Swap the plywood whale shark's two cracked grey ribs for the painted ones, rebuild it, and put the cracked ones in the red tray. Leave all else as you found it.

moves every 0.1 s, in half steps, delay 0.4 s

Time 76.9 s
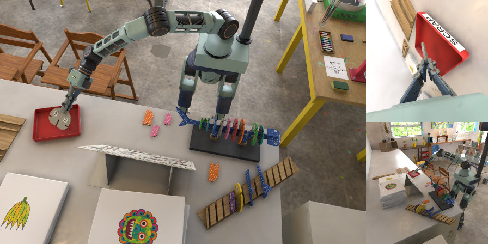C557 R387756425458556428528583548005e487666474

hold
R501498498500500500518
hold
R500500500
hold
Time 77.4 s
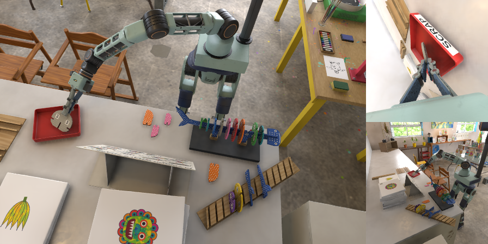C557 R387761425458556428529583548005e486669474

hold
hold
R503496504
R508488514e506486497
R513480523
R516478529
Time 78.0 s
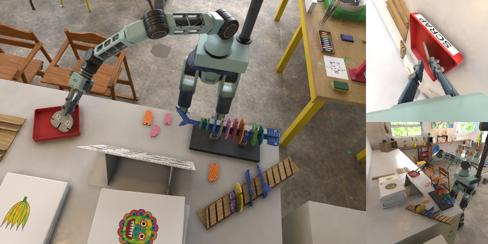C557 R387760425458556428529583548024e486669474

R519470531
R526458528
R544446520502496501500
R571442516504492505500
R593442513508484507500
